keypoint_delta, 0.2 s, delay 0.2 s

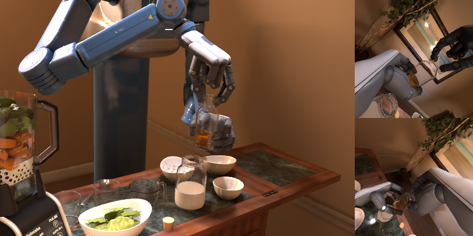R 109 268 1111, 0 100 -1, 94 0 -34, 27, tips 22 42 176, 34 87 178, 9 94 178, -14 61 80, -31 59 72. L 107 381 1102, -39 0 -92, -92 1 39, 51, tips 22 -28 176, 29 -101 178, 5 -101 178, -18 -101 173, -33 -68 147. Camera 1551, 2 29 96, 100 -6 0

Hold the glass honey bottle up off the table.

R500499500496500502504500499t500498500i500501500m500501500r500500500l501500500 L500500500514499495487500506t503462490i499521495m500511497r501505499l500500500
